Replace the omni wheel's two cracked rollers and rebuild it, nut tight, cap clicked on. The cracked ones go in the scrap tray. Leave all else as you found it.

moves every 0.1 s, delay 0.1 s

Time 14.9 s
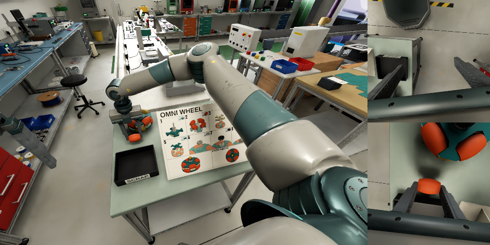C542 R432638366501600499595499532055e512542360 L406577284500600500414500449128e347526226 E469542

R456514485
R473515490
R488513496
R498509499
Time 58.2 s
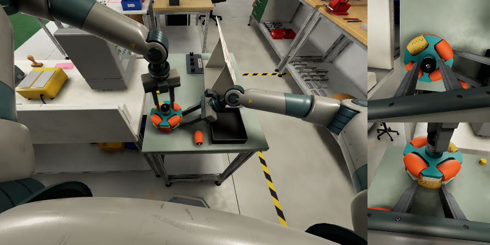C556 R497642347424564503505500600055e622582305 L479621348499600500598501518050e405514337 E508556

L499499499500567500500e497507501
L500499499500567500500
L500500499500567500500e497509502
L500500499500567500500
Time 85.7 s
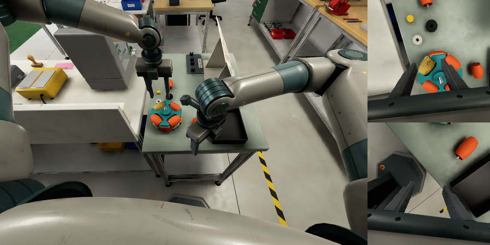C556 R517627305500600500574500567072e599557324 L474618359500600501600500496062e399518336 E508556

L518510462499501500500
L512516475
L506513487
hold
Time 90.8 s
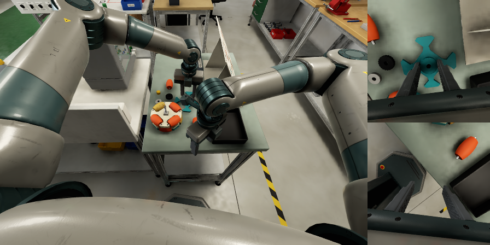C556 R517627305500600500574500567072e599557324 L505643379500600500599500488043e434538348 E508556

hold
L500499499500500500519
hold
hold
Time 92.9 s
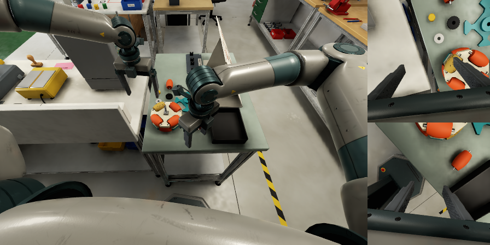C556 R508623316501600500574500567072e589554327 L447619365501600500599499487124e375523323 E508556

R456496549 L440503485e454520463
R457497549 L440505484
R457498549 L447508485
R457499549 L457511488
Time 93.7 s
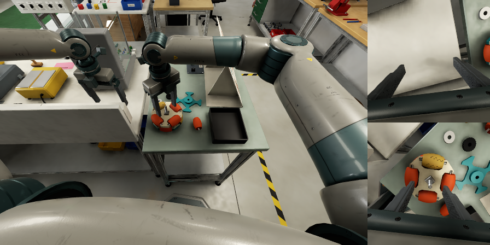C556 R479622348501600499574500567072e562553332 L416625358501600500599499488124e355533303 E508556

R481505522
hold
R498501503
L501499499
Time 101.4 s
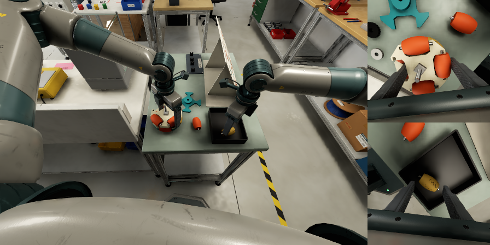C556 R550630329500600500558500582072e631558304 L483634344499600500567501426106e405533342 E508556

R500492499500459500500e498491502
R499492499500462500500e499490502
R499492499500467500500
R500494500500478500500
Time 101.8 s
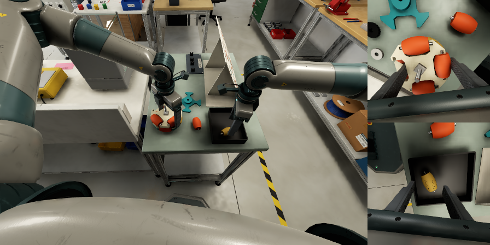C556 R550628329500600500519500598072e631555304 L483635344499600500567501426106e405533342 E508556

hold
hold
hold
hold
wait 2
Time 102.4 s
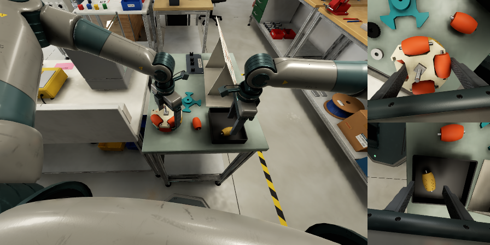C556 R550627329500600500505500600072e631554304 L483635344499600501567501426106e405533342 E508556

R499500499
hold
hold
R499499499
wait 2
L500490498e500492499
L500480498
L500470499
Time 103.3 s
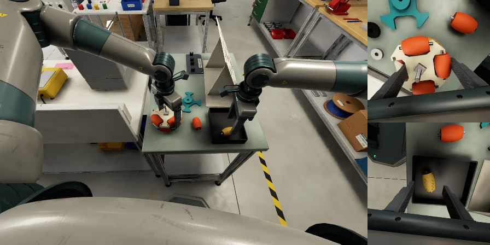C556 R550627329500600500505500600072e631554305 L483634344499600500567501426106e405533342 E508556

L500467498
L500467499
L500467499
L500462500
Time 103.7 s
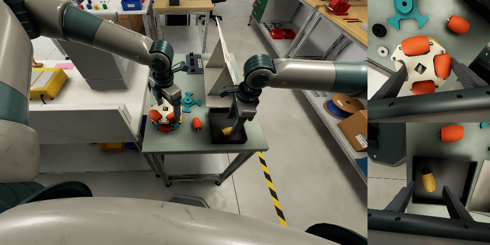C556 R550627329500600500505500600072e631554304 L483624344500600500567500426106e403527340 E508556

L499457504e495475491
L497464519
L494477535
L492491547
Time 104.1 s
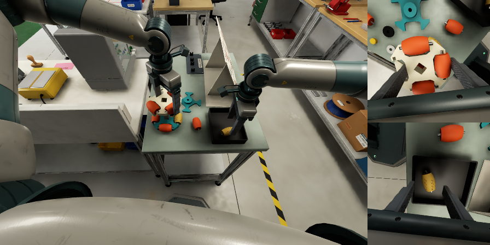C556 R550627329500600500505500600072e631553305 L482610348500600500567500426106e401518337 E508556

L491499552
L491504552
R497498499 L491506552e507511506
R485495503 L491509551e512512508
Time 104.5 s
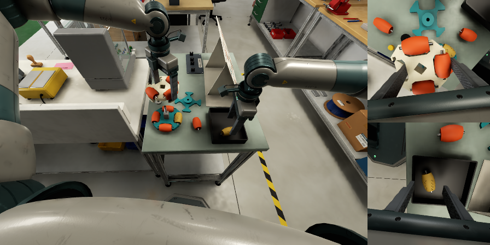C556 R550627329500600500505500600072e631553304 L480610364500600499567499426106e401521338 E508556

R470491508 L491511551e515513509
R453493514 L491514550
R442496518 L491516550
R437500519 L492519548
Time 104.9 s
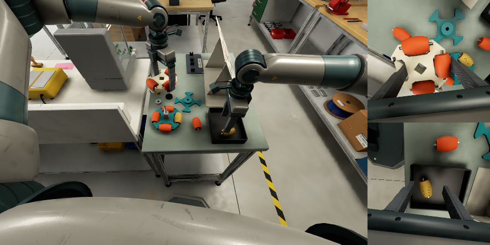C556 R538625333500600500505500600072e618553314 L476615384500600499567499426106e406528341 E508556

R436503519 L493523544
R436505518 L495525533
R436507519 L497523522
R437509519e437505521 L499515510
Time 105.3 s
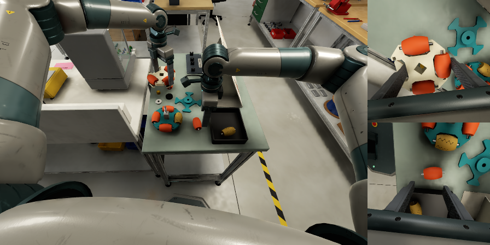C556 R516626340501600499505501600072e596555325 L474623399500600499567499426106e412535344 E508556

R440511518e441508516
R451513514e450509511
R465513510
R482509505
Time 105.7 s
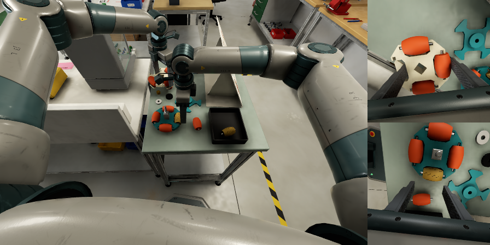C556 R498630345501600499505501600072e580557329 L474627401500600500567500426106e413537344 E508556

R494504502
hold
R501500499
hold
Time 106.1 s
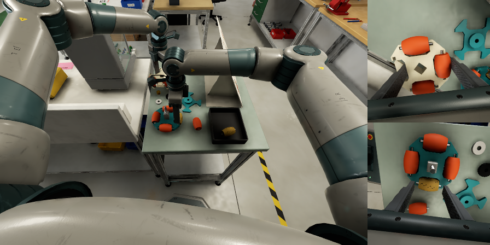C556 R493632347500600499505501600072e576558330 L474627401500600500567500426106e413537344 E508556

hold
hold
hold
R502498499
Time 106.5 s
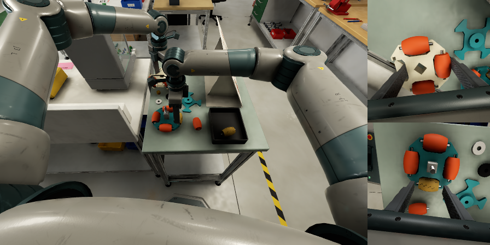C556 R493633347500600500505500600072e576558330 L474627401500600500567500426106e413537344 E508556

hold
hold
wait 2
R501500498
R502506498
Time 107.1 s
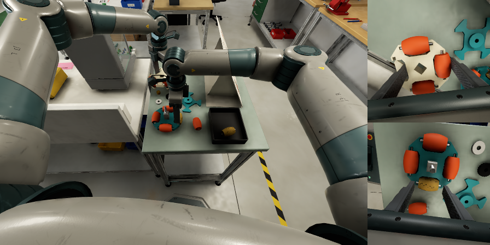C556 R493632347500600500505500600072e576558330 L474627401500600500567500426106e413537344 E508556

R502512498
R502515498
R501513499
hold
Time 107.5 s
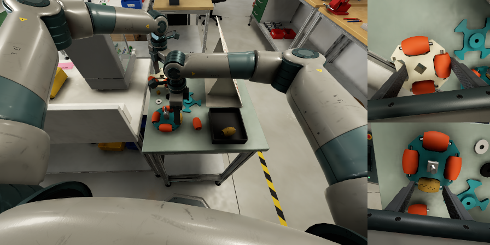C556 R493637347500600500505500600072e576561329 L474627401500600500567500426106e413537344 E508556

hold
hold
R501499498500499500460
R501499498500499500460
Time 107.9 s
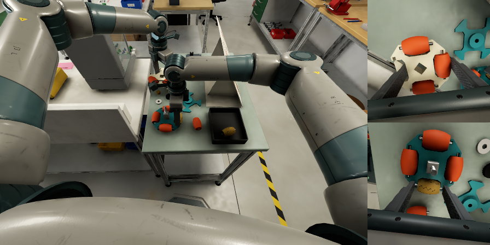C556 R493638347500600500505500600072e576562329 L474627401500600500567500426106e413537344 E508556

R501499498500500500460
R501499499501500500490
R501499499501500500490
R501499499500500500490
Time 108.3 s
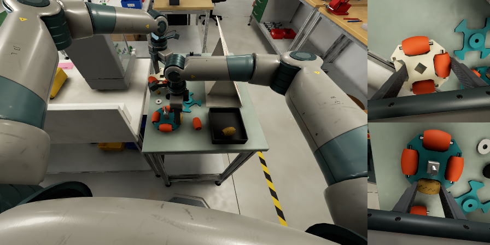C556 R493638347500600500505500600055e576562329 L474627401500600500567500426106e413537344 E508556

hold
hold
hold
hold
hold
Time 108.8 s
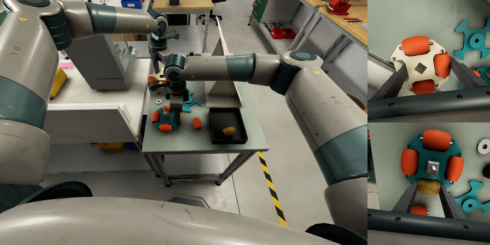C556 R493638347500600500505500600055e576562329 L474627401500600500567500426106e413537344 E508556

R501489499
R502479498500499500500
R510468498501491500500
R522465497500482500500
R540470496500470500500
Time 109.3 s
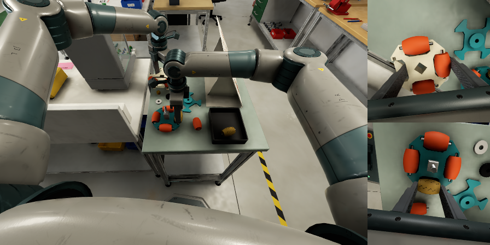C556 R494633347500600500502500600055e577558329 L474627401500600500567500426106e413537344 E508556

R554478495499462500500
R564487495500457500500
R567491495500455500500
R567494495499455500500
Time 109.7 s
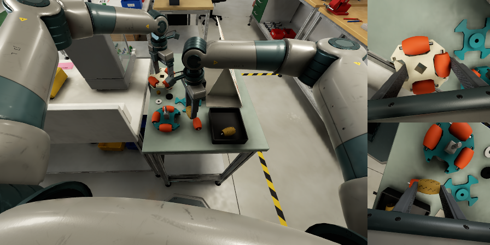C556 R510624346500600500461499592055e593552326 L474627401500600500567500426106e413537344 E508556

R567496494499455499500
R566499495499456499500
R563501495500458499500
R553503495500470499500
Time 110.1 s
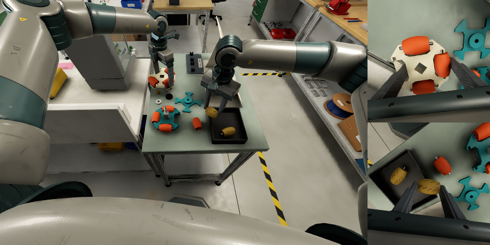C556 R534623345500600500418500558055e614551316 L474627401500600500567500426106e413537344 E508556

R540504496500483499500
R522502497e515498489
R509500499 L499498499
R501499499500500500500
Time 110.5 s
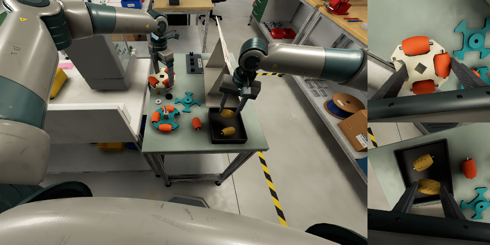C556 R549624344500600500406500533055e626551308 L473626401500600500567500426106e412537344 E508556

hold
hold
hold
hold
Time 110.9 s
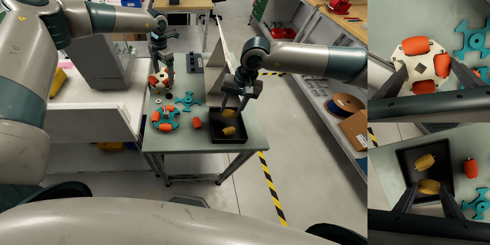C556 R550624344500600500406500533055e627549308 L473626401500600500567500426106e413536344 E508556

R500510499
R501521498
R501529498
R500529498
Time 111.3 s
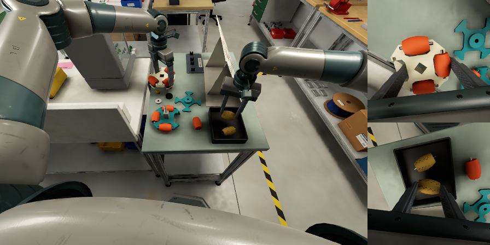C556 R550628344500600499406500533055e627551308 L473626401500600500567500426106e413536344 E508556

R500523499
R500518498
R500509499
R499504499500500500517
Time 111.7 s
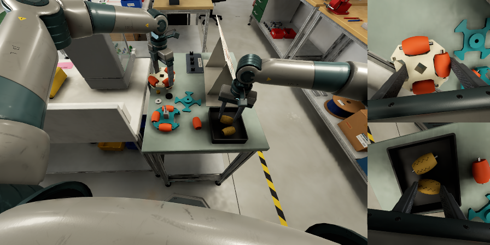C556 R550637343500600500406500533055e626558307 L473626401500600500567500426106e413536344 E508556

hold
hold
hold
R500497498
R498486497501504500500
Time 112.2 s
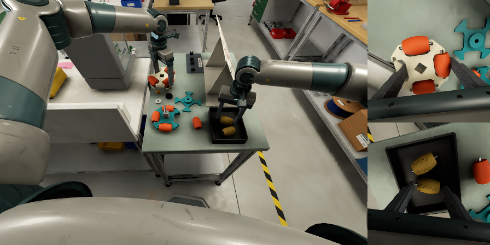C556 R550637344500600499406500533072e626558308 L473626401500600500567500426106e413536344 E508556

R494475494501509500500
R482474487500522500500
R470483479500533500500
R462492474500541500500
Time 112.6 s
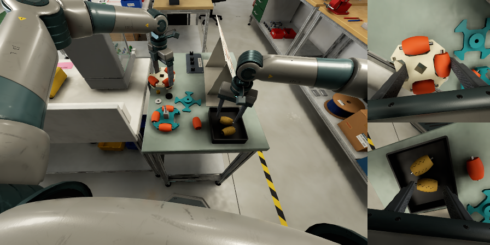C556 R546630341500600500412500548072e624555310 L473626401500600500567500426106e413536344 E508556

R459497472500543500500e473506518
R459500471500544500500e469507519
R459501471500544500500e467508519
R459504471500544500500e467513518
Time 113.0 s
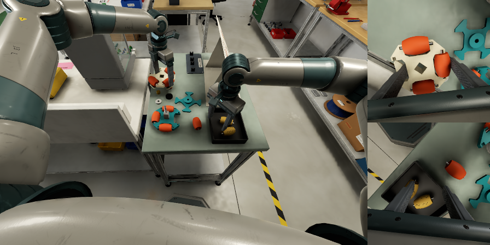C556 R532630332500600501448500586072e614558316 L474627401500600500567500426106e413537344 E508556

R461505472500542501500e465514516
R466507476500532501500
R473507481500520501500
R484505488
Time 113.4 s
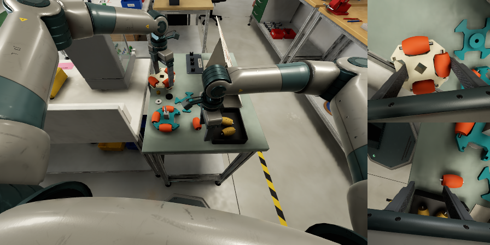C556 R519633323500600500492500600072e603562321 L474627401500600500567500426106e413537344 E508556

hold
R500500498500501500500
hold
hold
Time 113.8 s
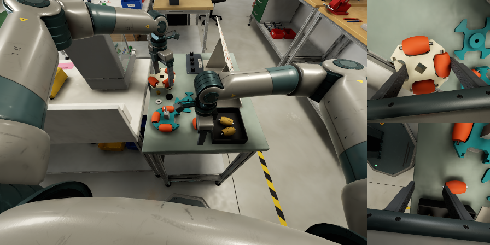C556 R516634321500600500497500600072e601563322 L474627401500600500567500426106e413537344 E508556

hold
hold
hold
R500499498
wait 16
R500493510500497500500
R500489523500494500500
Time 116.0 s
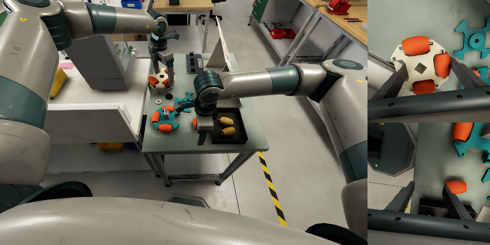C556 R516634321500600500497500600072e601563322 L474627401500600500567500426106e413537344 E508556

R499490538500491500500
R498498544500490500500
R498505540500492500500
R499508530501495501500
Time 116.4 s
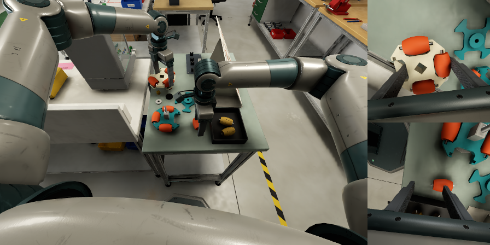C556 R516632334501600499486501599072e599560323 L474627401500600500567500426106e413537344 E508556

R500506516501497501500
hold
hold
hold
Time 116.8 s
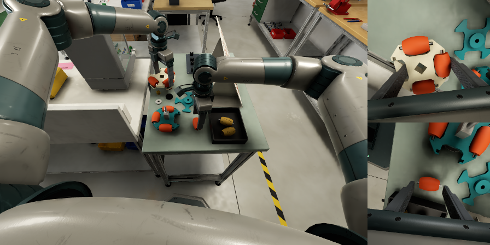C556 R515634340500600500483500598072e599561323 L474627401500600500567500426106e413537344 E508556

hold
hold
R500500499
R500506499
R500511499
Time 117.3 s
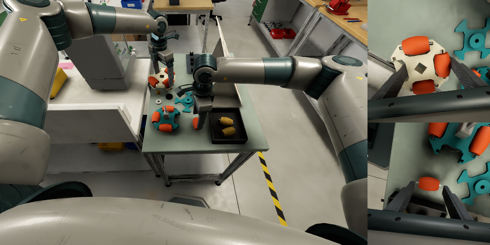C556 R515634340500600500483500598072e599562323 L473627401500600500567500426106e413537344 E508556

R500514498
R500512499
R500508499
hold
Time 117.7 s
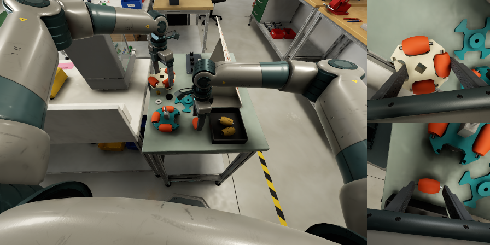C556 R515638340500600500483500598072e598564323 L474627401500600500567500426106e413537344 E508556

hold
hold
R501499498500500500460
R501499498500500500460
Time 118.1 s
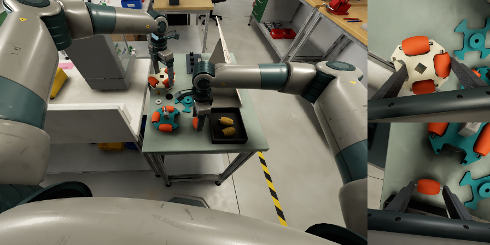C556 R515639340500600500483500598072e598565323 L474627401500600500567500426106e413537344 E508556

R501499499500500500460
R501499499500500500490
R501499499500500500490
R500499499500500500490
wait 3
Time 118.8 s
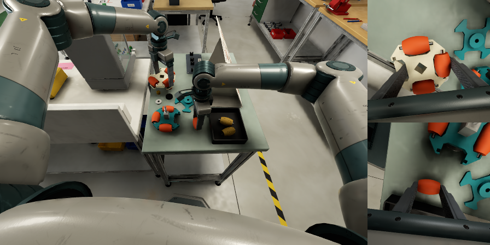C556 R515639340500600500483500598055e598565323 L474627401500600500567500426106e413537344 E508556

hold
R498488499500502500500
R493477501500504500500
R478470505500508500500
R464471509500511500500
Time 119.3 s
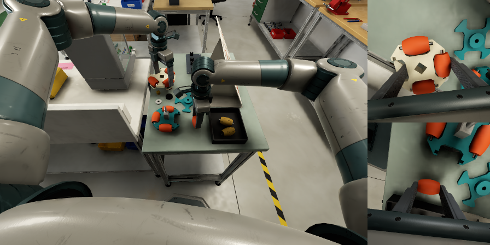C556 R514635341500600500486500599055e597563323 L473627401500600500567500426106e413537344 E508556

R453480512500513499500
R450490513501513500500
R460502511501510500500
R473509507
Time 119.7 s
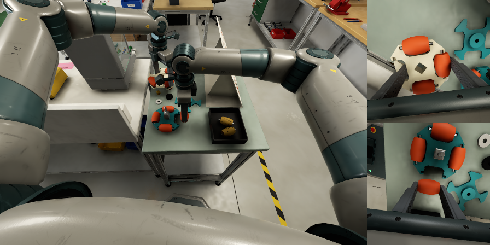C556 R498629345501600499501501600055e583559328 L474627401500600500567500426106e413537344 E508556

R488509503501503501500
hold
hold
hold
